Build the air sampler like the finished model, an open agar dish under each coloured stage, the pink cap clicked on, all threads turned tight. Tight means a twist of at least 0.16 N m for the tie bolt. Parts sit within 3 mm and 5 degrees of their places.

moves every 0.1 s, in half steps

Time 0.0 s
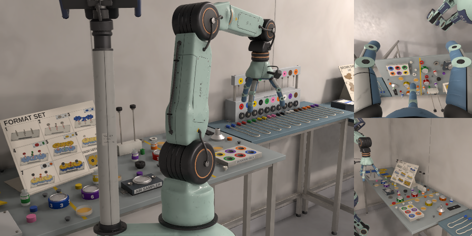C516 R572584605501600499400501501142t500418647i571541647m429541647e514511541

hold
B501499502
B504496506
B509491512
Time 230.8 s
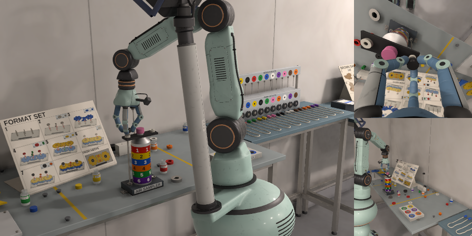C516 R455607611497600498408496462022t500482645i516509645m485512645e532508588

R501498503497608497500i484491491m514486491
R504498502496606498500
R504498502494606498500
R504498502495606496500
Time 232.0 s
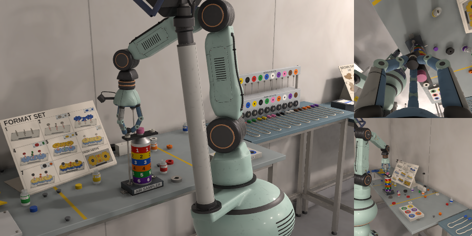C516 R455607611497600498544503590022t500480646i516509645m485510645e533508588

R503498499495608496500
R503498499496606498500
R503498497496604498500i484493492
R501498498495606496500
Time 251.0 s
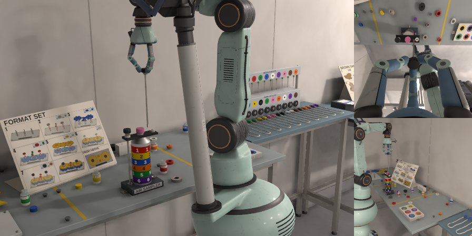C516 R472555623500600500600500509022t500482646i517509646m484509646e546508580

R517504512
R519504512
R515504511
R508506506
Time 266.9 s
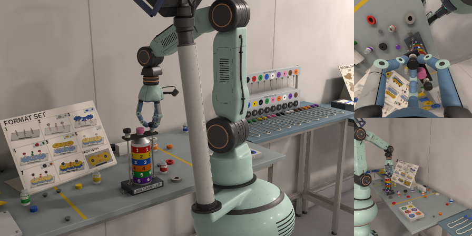C516 R477607626499600499454499411022t500481646i516509646m484510646e542508581

R500496500499604497500
R500496500498604499500
R502496501498604499500
R502496501498604499500
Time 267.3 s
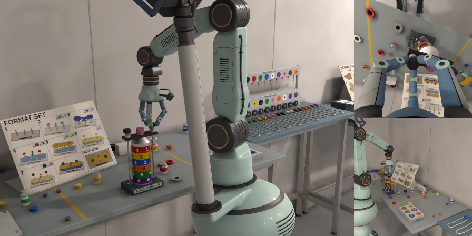C516 R477607626499600499404499471022t500481646i516509646m484510646e542508581

R500496500498604499500
R500496500498602499500
R502496501498602499500
R502496501498604499500i482491490m516489490
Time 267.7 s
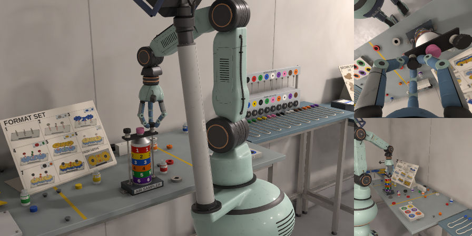C516 R477607626499600499411499546022t500481646i517509646m484510646e542508581

R500496500499604497500
R502496501499604497500
R502496501498606499500
R502498501498604499500
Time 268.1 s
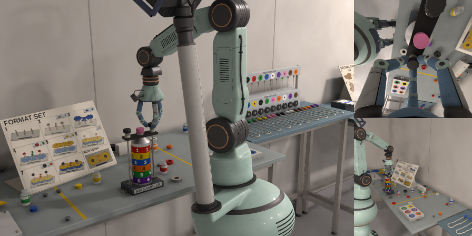C516 R476607626499600499471500596022t500481646i516509646m484510646e542508581

R502496501498602499500
R502496501498604499500
R502498501498604499500
R500496500498604499500
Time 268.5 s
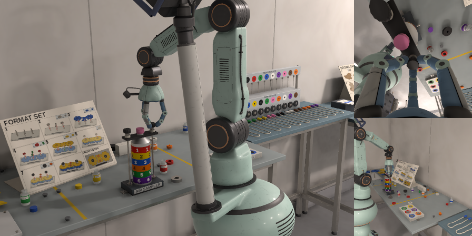C516 R476607626499600499546501589022t500481646i516509646m484509645e542508581

R500496500498604499500
R502496501498604499500
R502496501499606497500
R500496500499606497500
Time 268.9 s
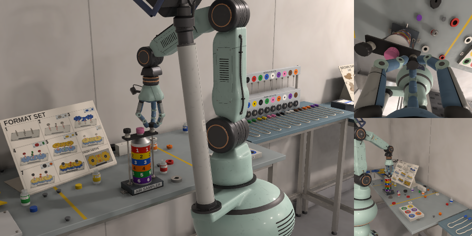C516 R477607626499600499595501530022t500481646i516509646m483509646e542508581

R500496500498604499500
R500496500498604499500
R500496500498580499500t500507497i491495496m509495496
R500496500500540500500t500501500i500499500m501500500
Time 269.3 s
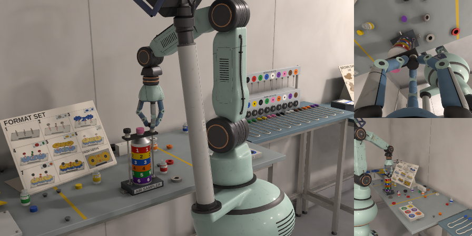C516 R477607626499600499594501466023t500481646i516509646m483510646e542508581

Rt500498500i502501500m498501500
Rt500497500i503502500m498501500
R500500500500476500500m498500499
R500502500500434500500
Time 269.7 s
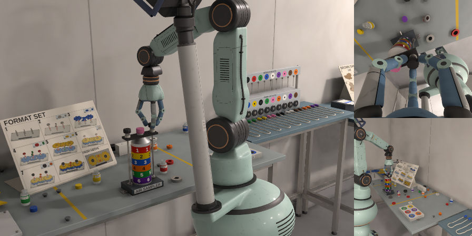C516 R477606626499600499597501478029t500478646i519511647m481511646e542508581

R500500500502406501500i502501500m499500500
R500500500502398501500t500499500m499501501
R501500498502396501500
R500500500502396501500t500499500i501501500
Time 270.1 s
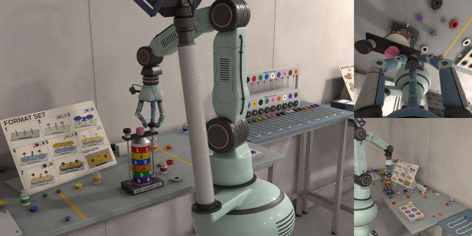C516 R477606626499600500586501552031t500477646i521512647m479511647e542508581

R500500500502398501500t500499500m499501500
R500500500499398502500
R500500500499396502500
R500500500502396501500
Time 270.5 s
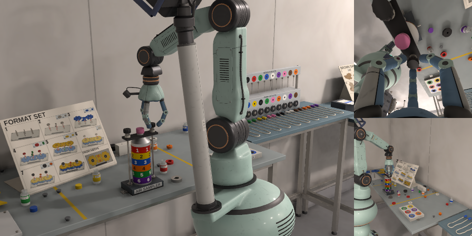C516 R477606626499600499525501597033t500476646i521512647m479512647e542508581

R500500500502396501500
R500500500502398501500
R500500500502398501500
R500500500501398503500
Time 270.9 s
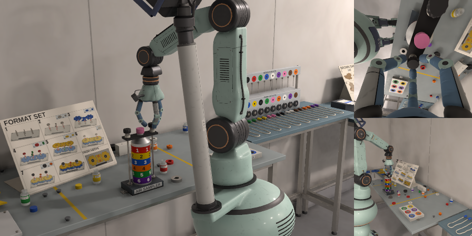C516 R477606626499600499449500586033t500476646i521512647m479512647e542508581

R500500500501398503500
R500500500502398501500
R500500500502398501500
R500500500502398501500
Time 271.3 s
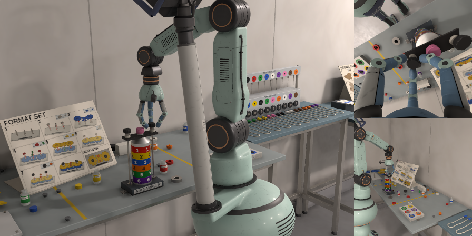C516 R477607626499600499404499527033t500476646i521512647m479512647e542508581

R500500500502398501500
R500500500502396501500
R500500500502396501500
R500500500502398501500
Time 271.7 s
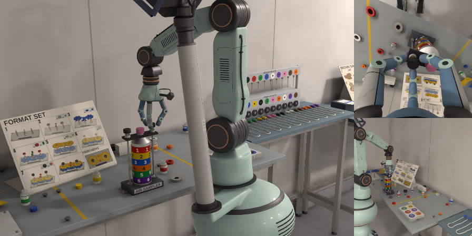C516 R477607626499600499413499451033t500476646i521512647m479512647e542508581

R500500500502398501500
R500500500502398501500
R500500500502398501500
R500500500502398501500
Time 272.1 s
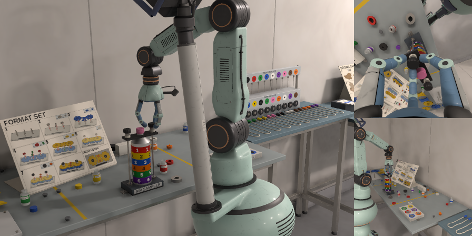C516 R477607626499600499472499404033t500476646i521512647m479512647e542508581

R500500500501394503500t500504500i496498500m504498500
R500500500501392503500
R500500500502416501500t500504500i496497500m504498500
R500500500500458500500t500501500i498499499m502499499
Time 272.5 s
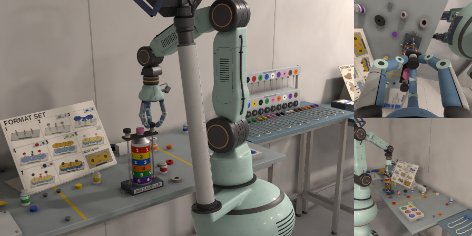C516 R477607626499600499538500407025t500480646i518510647m482510647e542508581

R500500500500488500500t500506498i492495496m508495496
Rt500511495i486492492m515492492
Rt500514493i482489490m518490490
hold
R500498500500508500500
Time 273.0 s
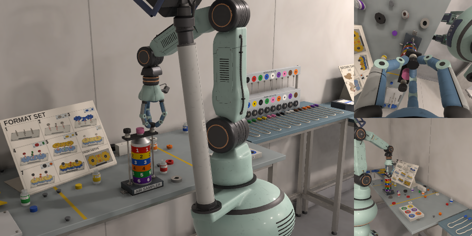C516 R477607626499600499540500408021t500482645i516509645m484509646e542508581

R500498500500544500500i484490491
R500498500498582499500
R500498500498600499500
R502498501499604497500
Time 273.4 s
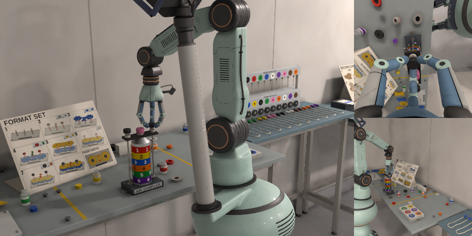C516 R476607626499600499490499401021t500482645i516509646m484510645e542508581

R502498501499604497500
R500498500498604499500
R500498500498604499500
R502498501498602499500
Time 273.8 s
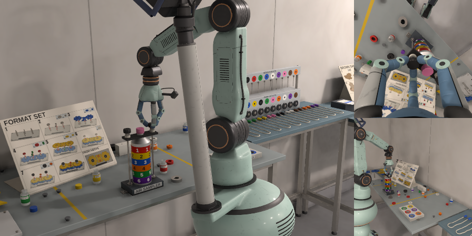C516 R476607626499600499422499437021t500482645i516509646m484510645e542508581

R502498501498604499500i482491490m515489491
R500498500498604499500
R500498500498602499500
R500498500498602499500
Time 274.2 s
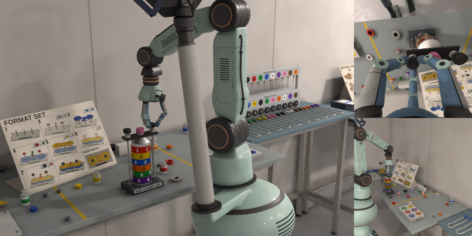C516 R477607626499600500400499510021t500482645i516509646m484510645e542508581

R500498500498604499500
R502498501498604499500
R502498501498606499500
R500498500496604498500
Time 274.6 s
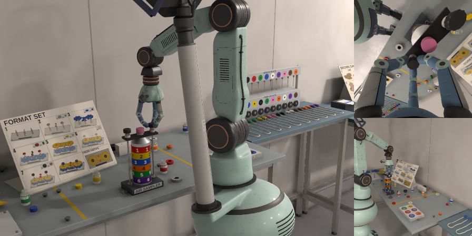C516 R477607626499600500437499578021t500482645i516509646m484510645e542508581

R500498500496602498500
R502498501498602499500
R500498500498604499500
R500498500498604499500
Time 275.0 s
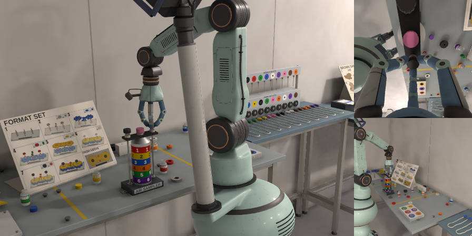C516 R477607626499600499510501599021t500481645i516509646m484509645e542508581

R500498500499602497500
R500498500499604497500
R500498500498604499500
R500498500498604499500
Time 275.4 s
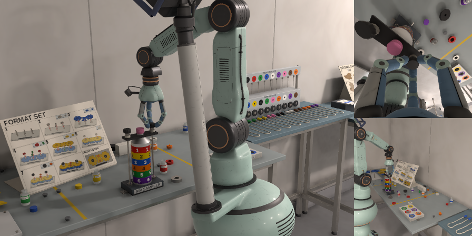C516 R477607626499600499577501563021t500481645i516509646m484509645e541508581

R500498500498602499500
R500498500498602499500
R500498500500604500500i482492491m514489492
R500498500500598500500t500510495i486494493m511491494
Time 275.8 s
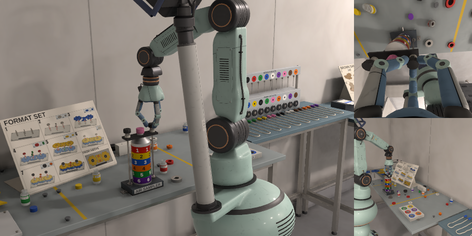C516 R477607626499600499600501490021t500481645i516509646m484509645e542508581

R500498500498560499500t500503499i495498498m504497498
R500498500498522499500t500499500i501500500m500501500
Rt500497500i503501500m498502500
R500500500500492500500
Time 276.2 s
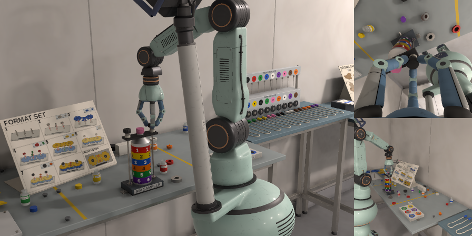C516 R477607626499600499593501464025t500479646i518510646m482511646e542508581

R500500500502456501500
R500500500502418501500
R500500500502400501500
R500500500502398501500i501501500m499500500
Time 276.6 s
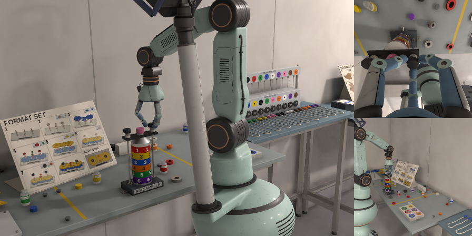C516 R477607626499600499599501515028t500478646i519510646m481511646e542508581

R500500500502396501500t500499500i502502500m498501500
R500500500501396503500i502502501
R500500500501398503500t500498501m498501501
R500500500502398501500
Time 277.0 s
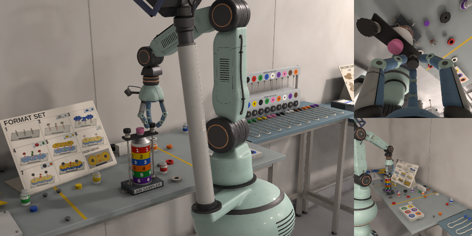C516 R477607626498600499560501580032t500477646i521512646m480512646e542508581

R500500500502398501500
R500500500502396501500
R500500500502398501500
R500500500502398501500
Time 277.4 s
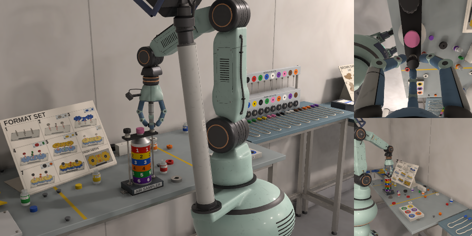C516 R477607626499600500487500599033t500475647i521512647m479512647e542508581

R500500500500398500500
R500500500500398500500
R500500500502398501500
R500500500501398503500
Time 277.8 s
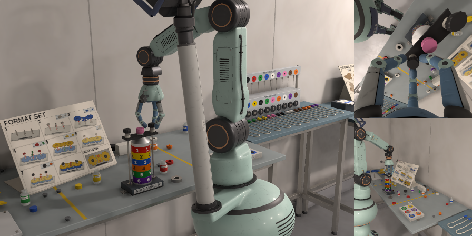C516 R477607626499600499421500562033t500475647i521512647m479512647e542508581

R500500500501396503500
R500500500502396501500
R500500500502396501500
R500500500502396501500
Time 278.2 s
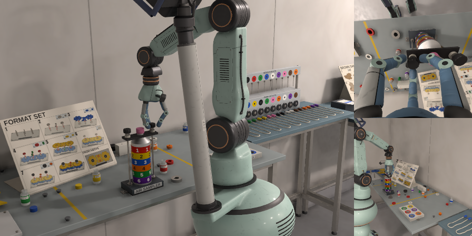C516 R477607626499600499401499488033t500475647i521512647m479512647e542508581

R500500500502398501500
R500500500502398501500
R500500500502398501500
R500500500502398501500
